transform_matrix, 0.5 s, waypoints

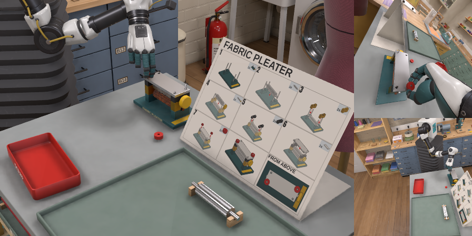R 424 -333 115, 0 0 -100, 11 -99 0, 20, tips 16 29 124, 24 64 125, 7 64 125, -10 40 65, -21 39 59. Base. Camera 429 -1702 786, 5 85 -52, 100 -6 0
matrix: 0.994 0.105 0.002 0.424 0.105 -0.994 -0.001 -0.333 0.002 0.002 -1.000 0.115; gripper: 0.020; thumb: 0.016 0.029 0.124; index: 0.024 0.064 0.125; middle: 0.007 0.064 0.125; ring: -0.010 0.040 0.065; little: -0.021 0.039 0.059
base: 0.000 0.000 0.000

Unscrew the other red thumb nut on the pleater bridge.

matrix: 0.783 0.622 -0.002 0.423 0.622 -0.783 -0.001 -0.332 -0.002 0.000 -1.000 0.114; gripper: 0.003; thumb: 0.017 0.048 0.118; index: 0.023 0.054 0.122; middle: 0.006 0.053 0.121; ring: -0.010 0.040 0.060; little: -0.020 0.041 0.055
